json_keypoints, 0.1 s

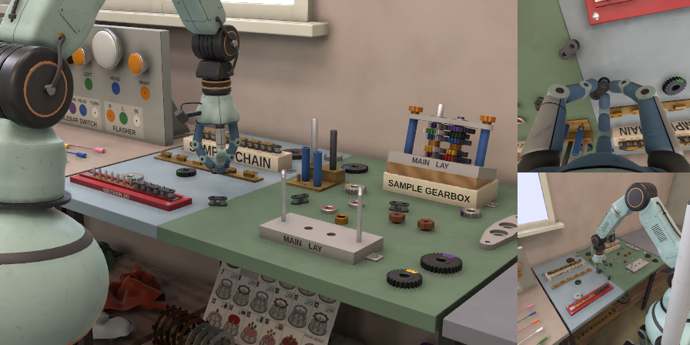R 461 65 64, 0 1 -100, 63 78 1, 16, tips 0 -19 147, 13 9 145, -11 7 144. Base. Camera -635 -969 480, 73 62 -28, 64 -77 -1
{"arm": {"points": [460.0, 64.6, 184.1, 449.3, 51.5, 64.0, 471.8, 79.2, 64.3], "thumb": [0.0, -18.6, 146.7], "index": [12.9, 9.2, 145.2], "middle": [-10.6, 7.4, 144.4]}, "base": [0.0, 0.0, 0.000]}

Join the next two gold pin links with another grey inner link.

{"arm": {"points": [445.3, 88.8, 186.1, 437.4, 81.4, 66.2, 451.9, 96.1, 66.1], "thumb": [0.0, -3.7, 139.7], "index": [8.6, -2.7, 140.8], "middle": [-11.3, 0.5, 142.9]}, "base": [0.0, -0.2, 0.000]}
